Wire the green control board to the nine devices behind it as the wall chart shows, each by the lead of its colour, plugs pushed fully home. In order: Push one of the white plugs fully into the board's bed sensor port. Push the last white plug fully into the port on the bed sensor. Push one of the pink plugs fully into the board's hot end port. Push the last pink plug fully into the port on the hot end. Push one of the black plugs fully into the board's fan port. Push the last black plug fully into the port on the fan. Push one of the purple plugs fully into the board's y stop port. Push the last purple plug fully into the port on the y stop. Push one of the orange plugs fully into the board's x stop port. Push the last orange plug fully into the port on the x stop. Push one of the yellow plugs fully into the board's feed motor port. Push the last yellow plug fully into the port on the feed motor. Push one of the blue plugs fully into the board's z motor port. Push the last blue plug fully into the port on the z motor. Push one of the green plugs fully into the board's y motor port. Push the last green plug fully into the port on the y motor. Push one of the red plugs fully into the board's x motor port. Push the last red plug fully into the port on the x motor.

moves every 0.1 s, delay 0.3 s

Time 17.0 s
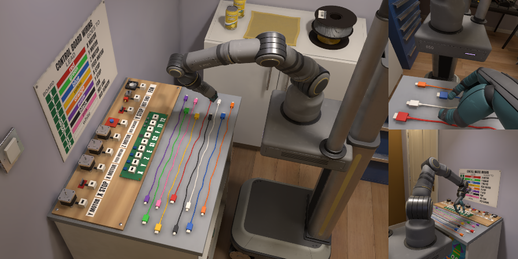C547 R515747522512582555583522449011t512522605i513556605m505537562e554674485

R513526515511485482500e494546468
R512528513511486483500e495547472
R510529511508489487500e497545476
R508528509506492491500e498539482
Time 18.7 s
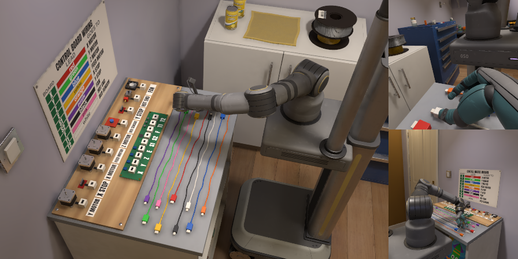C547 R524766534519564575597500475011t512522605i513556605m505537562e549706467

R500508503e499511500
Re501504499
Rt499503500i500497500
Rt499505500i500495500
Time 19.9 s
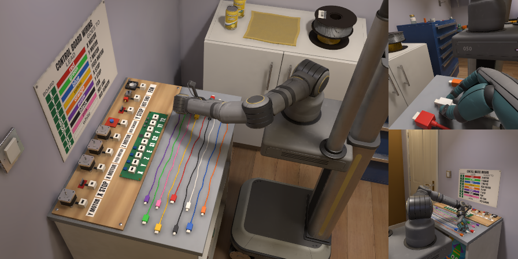C547 R524771536520564574597500474003t514528605i513551607m505537562e549714466

Rt500512496
Rm500500497
hold
Rm500500497
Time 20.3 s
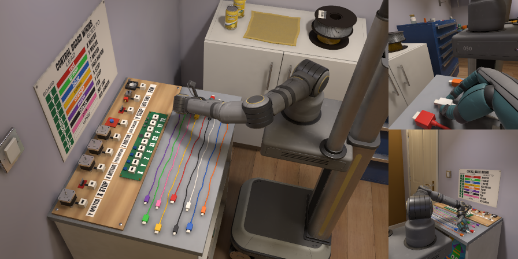C547 R524772536520564574597500475002t514529604i514549606m506537560e549714466

hold
Rm500500497
hold
R500499501
R498487501499501502500m500501498
R497472500498503504500
R494462499495507508500t500509497i501489496
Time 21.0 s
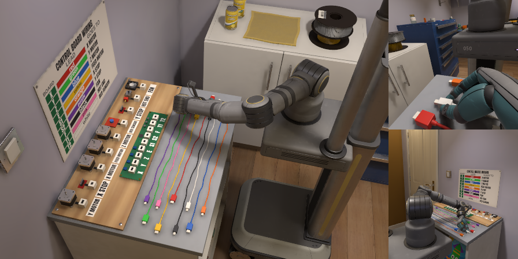C547 R524772536520564574597500475002t514529604i514549606m506537555e549714466

R492460498492511512500t501506498i501493497
R490462499490513515500t501505499i501494498m500499501
R488464498489515516500m500499502
R487465498489515517500
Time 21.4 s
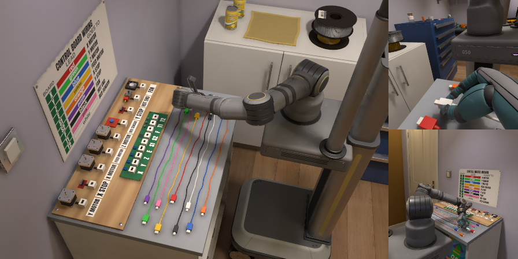C547 R522762535519569570595505469003t513528604i513549606m506538553e549706467

R486465497489515517500m500500502
R485466496489515518500
R483468495489515518500
R480470494488515517500
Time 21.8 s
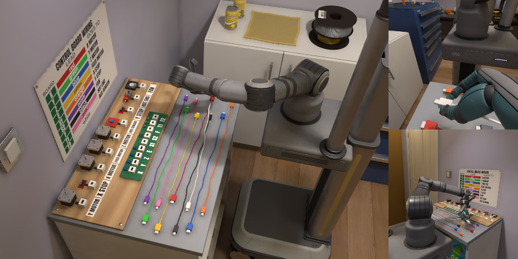C547 R518752534516579559587517453003t513528605i514550606m506537555e548696472

R477473494488515517500
R474478492488515517500
R471482491489515518500t501507498i501493498
R469488490489515518500
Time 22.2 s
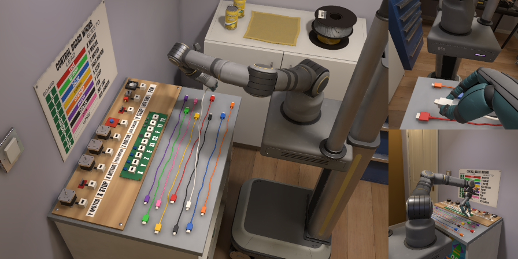C547 R513743532509587548575525439003t513528605i514550606m506537556e548687478

R468492490488515518500t501508498i501492498e500484519
R468496489488515518500t501509497i501491497m500500499e501485518
R468498489488515518500t501510497i501490497m500500498
R468499488488515518500t501511497i501489496
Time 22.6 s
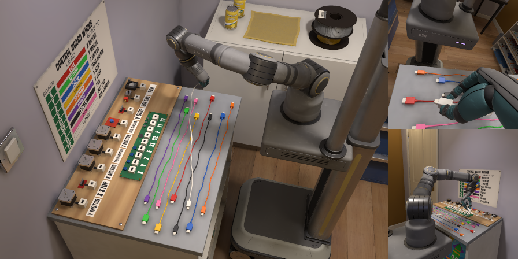C547 R504738528499593537559530425003t514528605i514550606m506537556e548682483

R467499489488515518500t501512496i501488495m500501498
R467499488488515518500
R467499489489516518500i502488496
R468500488489516518500m500500499
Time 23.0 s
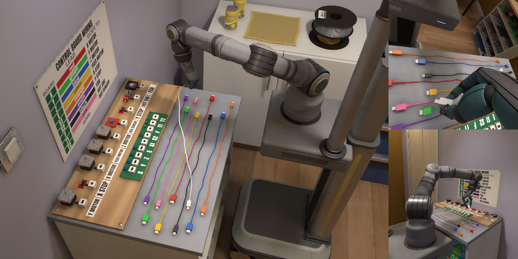C547 R493738524486596526540529413002t514529605i513549606m506537554e548679487

R468500488489515518500
R468500488489515518500
R468502488488515518500
R469505488488515518500
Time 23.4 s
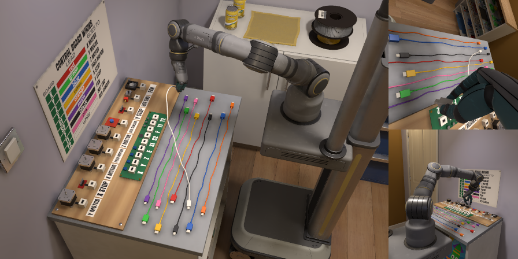C547 R482738520472594518519524405002t514529604i513550606m506538553e549677489

R470510489488515518500
R474517490489515518500
R478525492489515518500
R485534494490514516500e497507494
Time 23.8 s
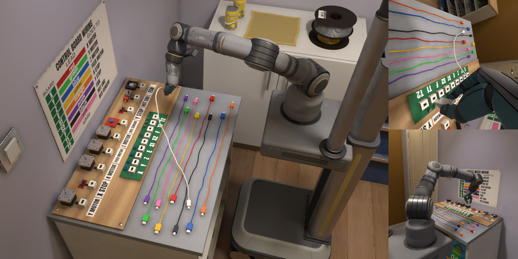C547 R470739516455588512497512401002t514529604i513550606m506538553e550676489

R491541497492512514500
R496544499495508509500
R499541501
R501529501t501509497i502489496
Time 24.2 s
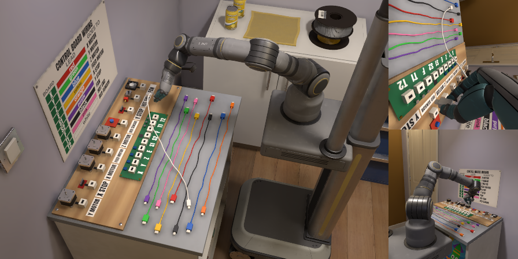C547 R464746513443581510483500402002t514529604i513550606m506538553e549678488

R501517501500501501500t501506499i501492498
Rt501505499i501494498m500499502
hold
Rm500499503
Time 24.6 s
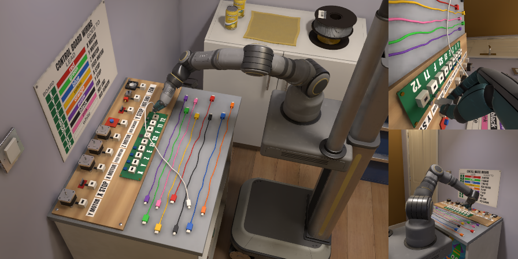C547 R464757513438578511478496403002t514529604i513549606m506538553e546682488

hold
hold
R501502500502498502500t500507498
R501505499505497503500i501493498
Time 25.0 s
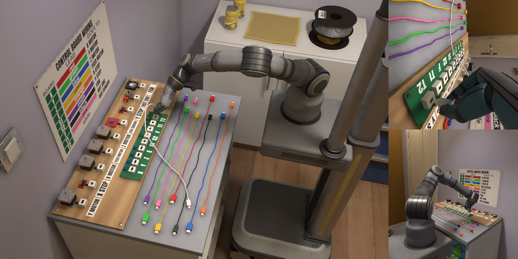C547 R464759513438578511477496403003t514528605i513550606m506537556e546682488

R502506499504497503500
R501506500502499502500
R501505500499505501500
R500504500498508501500
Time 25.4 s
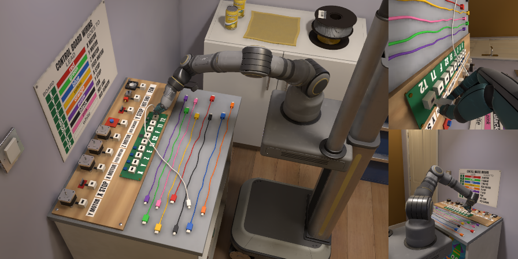C547 R464760513436576513480499402002t514528605i513550606m506537556e546683488

R500503500497502500500
R500502503498493500500t501507498
R500502503498493500500t502509497i501491497m500501499
R500502502498498500500t503510497i502490497m500501498
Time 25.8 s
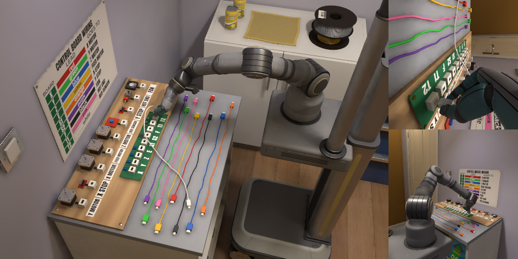C547 R464761513436575515475497403002t513529605i513550606m506537556e546682487

R500502501498502500500t503511496i502489496
Rt502512496i502487496m500500498
Rt502513496i502486495
hold
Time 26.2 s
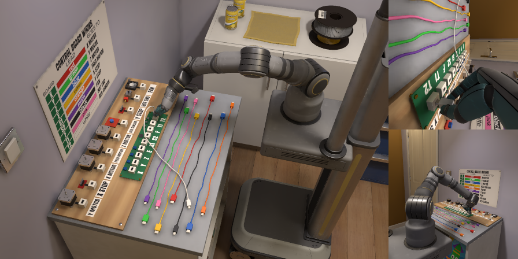C547 R464761513435575510479495402002t513529604i513550606m506538554e545683489

hold
R500502501498504500500t503514495i503485494e500502496
R500503502497507500500
R500503502496508501500
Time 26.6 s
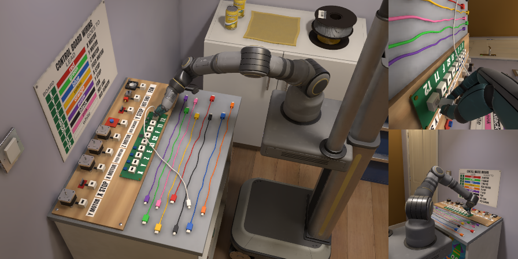C547 R464761513435575510478495403002t513529604i513550606m506538553e545683489

R500504503496507501500
R500504502497502501500
R500505502497498500500
hold
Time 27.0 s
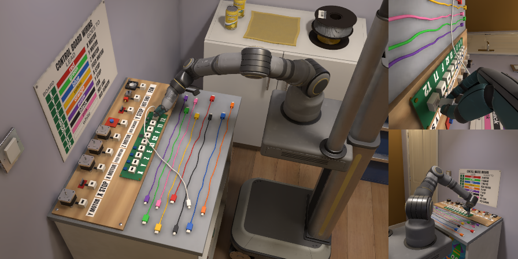C547 R464761513435575512471490405001t513530604i514550606m506538553e545683488

hold
Rt505513495
hold
hold
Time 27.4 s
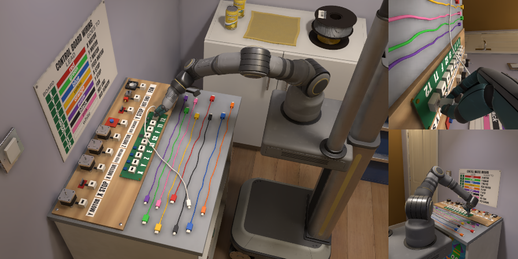C547 R464762513435575509473488404001t512530604i514550606m506538553e545684489

R499504502500502500500t505515495i502482493
R498504502499504500500
R498504501499504500500
R498504501499504499500t505516494
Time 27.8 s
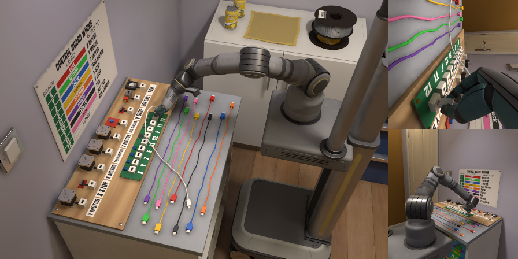C547 R464762513434575510472488405001t513530604i513550606m506538553e545684489

R499505502499500499500
R499505502499497500500
R499505502500496500500
hold
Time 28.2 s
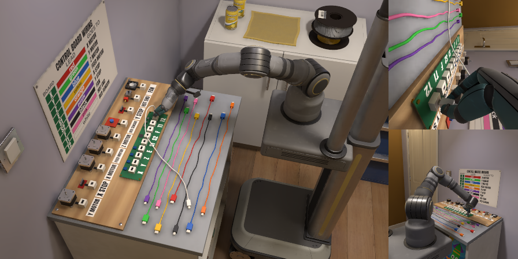C547 R464762513435575510470487406001t513530604i513550606m506537553e545683489

hold
R500505501500499499500
hold
hold
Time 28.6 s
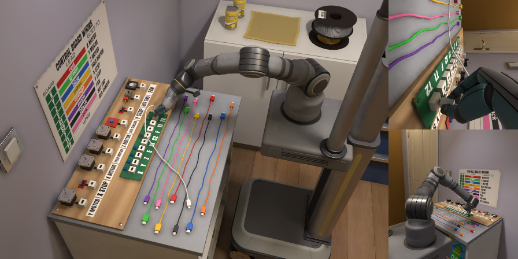C547 R464762513434575509472487405001t513530604i513550606m506537553e544684490

hold
hold
R499506501501498499500t505520492i504478491
R499507501502496499500t506521491i505477490
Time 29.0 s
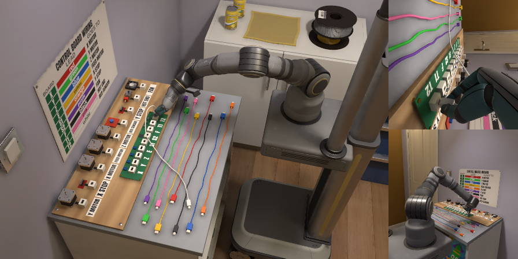C547 R464762513434575508473486405001t513530604i513550606m506537553e544684490

R499509501501496499500
R499509501i505476489
R498509500
hold
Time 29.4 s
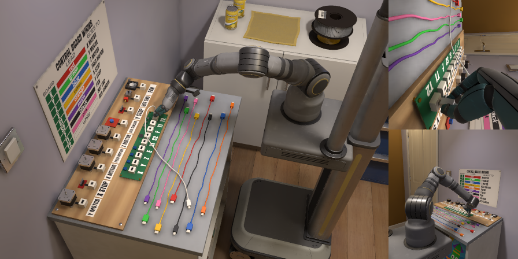C547 R464763513434575507476488404000t513531604i513550606m506537553e544685490

R499506501
hold
hold
R499502499505498499500t506518493i504479491
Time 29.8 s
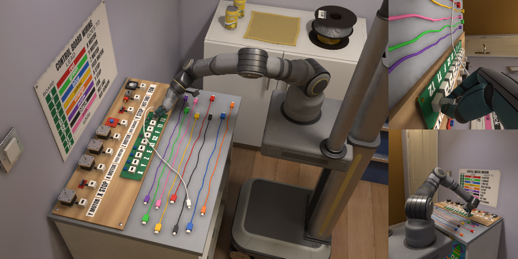C547 R464763513434575506477487404000t513531604i513550606m506537553e543685491

R499500498510496498500t505513495i503484494
R499499498510496498500t502504499i501494499
R499500498t499500500i500501500
Rt499500500i500502500
Rt499499499
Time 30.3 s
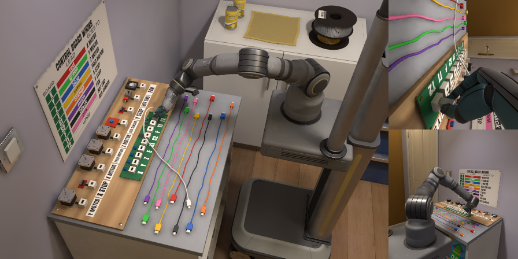C547 R464763513435575510479495402002t514530604i513550606m506537553e544685489

Rt500499499i500503499
Ri499502500
hold
R501497500
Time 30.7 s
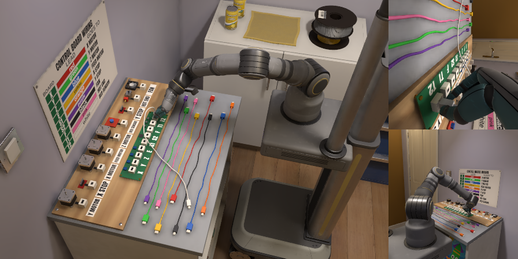C547 R464763513435575511480497402006t513527604i513553605m506537553e544685488

R509486496499501499500
R517472490498502497500t500498500i500503500m500500501e520477490
R520461484493505493500t500496500m500500503e527470490
R518456480489508489500t500496500m500499503e530468492
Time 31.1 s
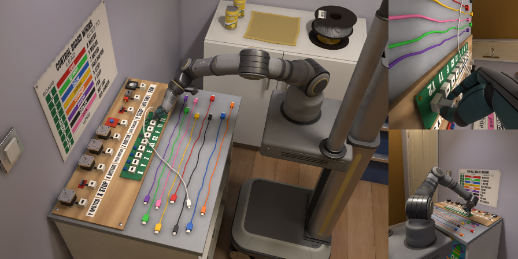C547 R464762512435575511480497402007t513526604i513554606m506537553e545684488

R513454478486511486500t500497501m500499506e529470496
R510455475484512485500t500499501m499500504
R509458470483513484500i500500499m500500503
R510463465483513484500m500500502
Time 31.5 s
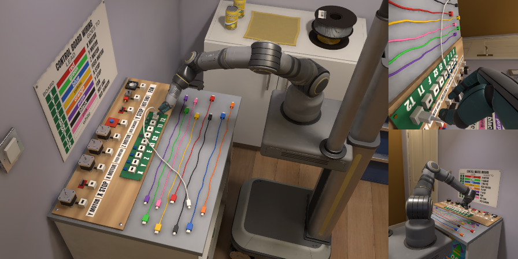C547 R470748505445583507471489405012t513522604i513557606m506536558e554674485

R512471460483513484500m500500502
R513479456483513484500
R514488453483513484500m500500502
R514493452483512484500e519493492
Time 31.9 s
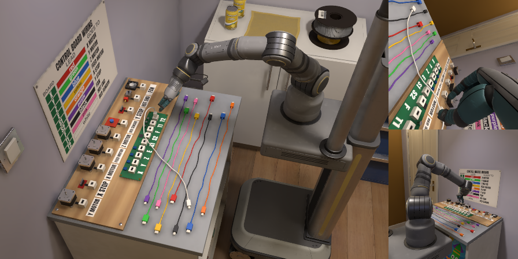C547 R474737494460592498455479413012t513522605i513557605m506536560e563667484

R514497451483512484500
R514499451483512484500
R514500451483513484500
R515500451484513484500
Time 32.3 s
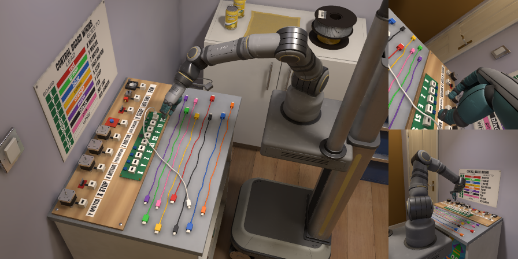C547 R478735480474596487441474423012t513522605i513557605m506536562e569663482

R515499451484513484500
R515500452483513484500
R515500452483513484500e511499493
R515501452483512484500
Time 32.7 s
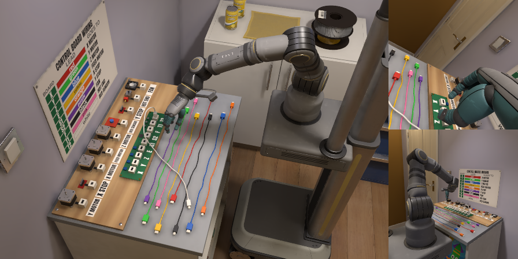C547 R484735462489595471425473440012t513522605i513557605m506536562e574662481

R515503452483512484500
R515508453483512484500
R513518457483513484500
R512528463484513484500
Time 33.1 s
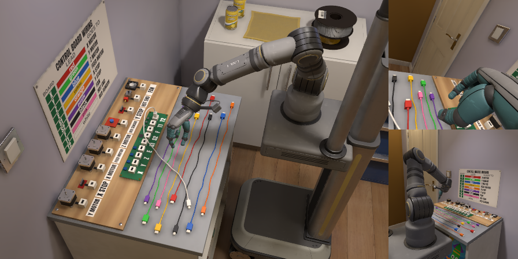C547 R489736446500589455413477455012t513522605i513557605m506536562e577662479

R509539472484513484500e490520478
R507546480484513485500e485526476
R505551486483513485500e481530475
R504552490484513485500e478532478
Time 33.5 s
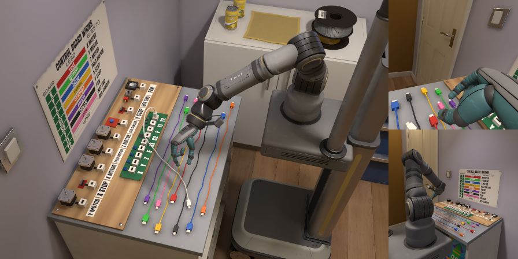C547 R492742435507580441406485469012t513522605i513557605m506536562e576665474

R503548492487510488500e480531481
R502541494491507492500e484527484
R502527496495504496500
R501515498
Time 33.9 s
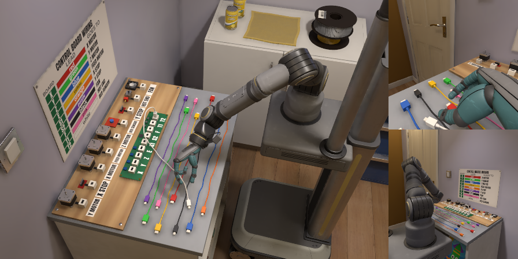C547 R494758430510568427401497484012t513522605i513557605m506536562e570674467

hold
hold
hold
hold
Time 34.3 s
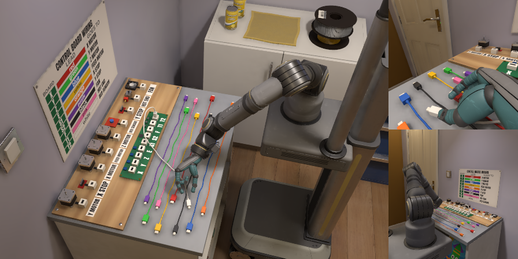C547 R494765428510564424401500487012t513522605i513557605m506536562e567679464

R501504493
R502509486500501499500
R503517483
R503521486
R502517491
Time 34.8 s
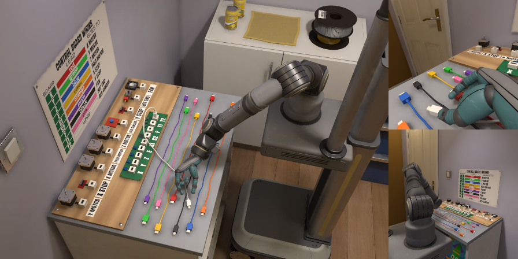C547 R494766426510564424401500487012t513522605i513557605m506536562e567680464

R501510496
hold
Rt500504500i500499501
Rt500506500i500497501
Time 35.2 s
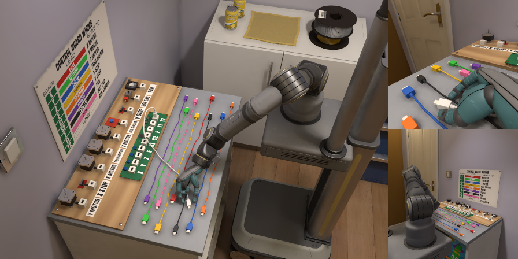C547 R495771423509564424401500488012t513522605i513557605m506536562e567684462

Ri500496501
Rt499506500i500494500
Rt499505500i500493500
Rt500505499i501492499
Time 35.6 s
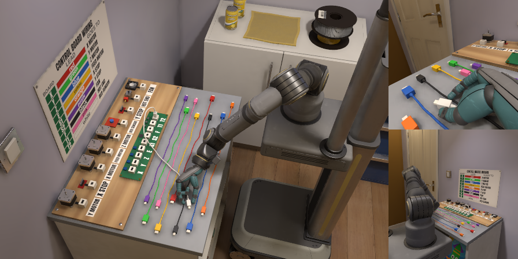C547 R495771423509564424401500488007t513526605i513555606m506536562e567684462

Rt500502499
Rt500507498i501491497
Rt501511497i502488496m500500498
Rt501514496i502485495m500500497
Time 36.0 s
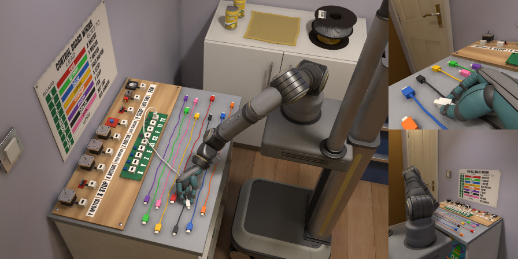C547 R495771422509564424401500488002t513529605i513552607m506536562e567684461

hold
Ri501486495m500500497
Rm500500497
hold
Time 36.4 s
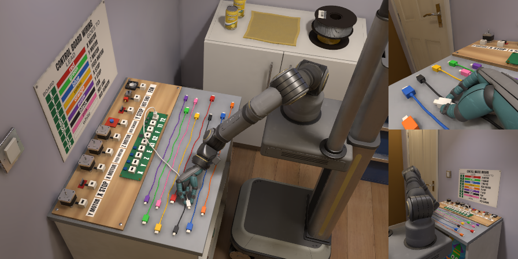C547 R495771422509564424401500488001t513530605i514551606m506536559e567684461

hold
R499484504502499501500m500500497e507490503
R497466506504497503500e512477510
R492448512508494507500e515467517
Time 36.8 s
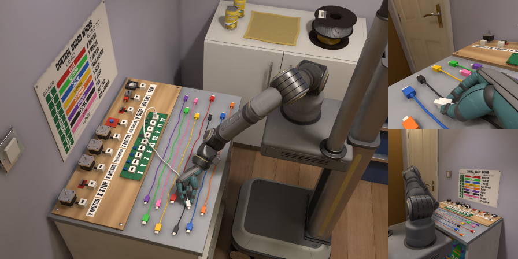C547 R495771422509564424401500488001t513530605i513550606m506537557e567684461

R487440518511491511500t501510497i502490497m500501498e515464522
R484439523514489514500t500507498i501492498m500501499e514466524
R481439526516488515500m500500501e512470525
R479440528517487516500e510474524
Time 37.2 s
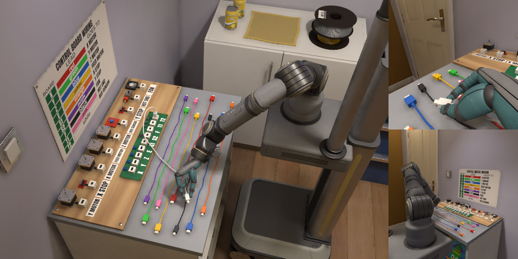C547 R492757426509571430402494481001t513530605i513550606m506537554e571676465

R478442530517487516500m500500502e508479522
R475448535517487516500e502486518
R471457540517487516500
R467469546516488516500
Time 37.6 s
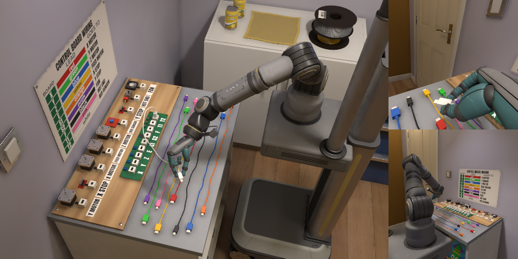C547 R487741433505582443407483468002t513530605i513551606m506537555e574667473

R464481550516488515500
R462490553516488515500
R462496554517487515500t501508498
R462498554517487516500i502490497
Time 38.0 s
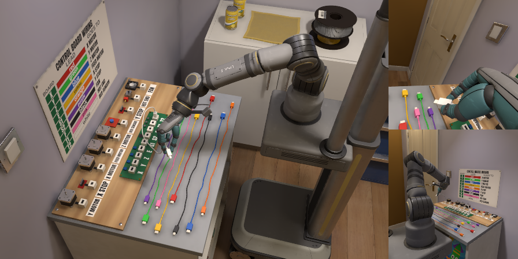C547 R477730447496591459416475452002t513530605i513551606m506537555e572665477

R462499554517487516500t501510497i502489496m500500499
R462499554516487516500t501511496i502488496e467520511
R462500554516487516500t502513496i502488496m500500498
R462500554516488516500t502514495i502487495
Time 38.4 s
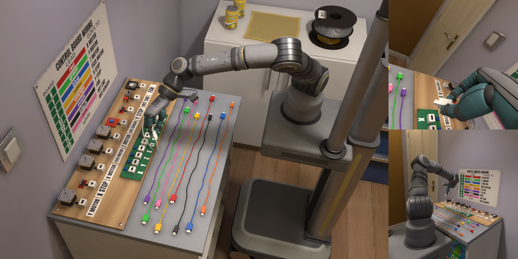C547 R465729464486596475428473436002t513529605i513550606m506537555e562670479

R462500555516488516500
R462500555516488516500
R462501555517487517500m500500499
R463506554517487517500
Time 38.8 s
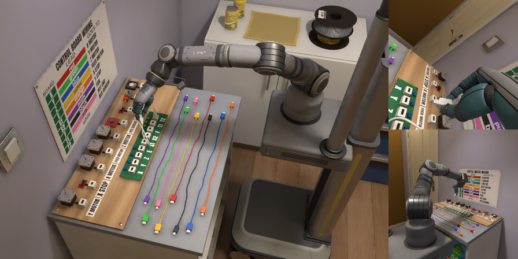C547 R451729483470595491445475421001t513530605i513550606m506537554e551677485

R465513551517487517500
R472528542516488516500
R479544531516488516500
R488557518514489515500
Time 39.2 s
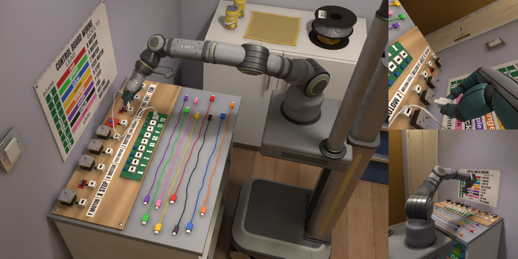C547 R439731500454589503461483410001t513530605i513550606m506537553e542685495

R495563510513491513500
R499559504509494508500t501511496i502488496
R501548502t500508498i501491498
R501531501t500507498i501492498m500500501
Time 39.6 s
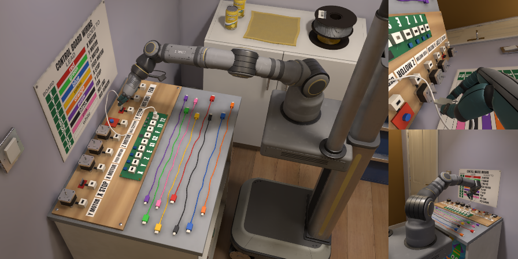C547 R434748506440580510474492404001t513530605i513550606m506537553e537693499

R501517501i501492498m500500502
Rm500500503
hold
hold
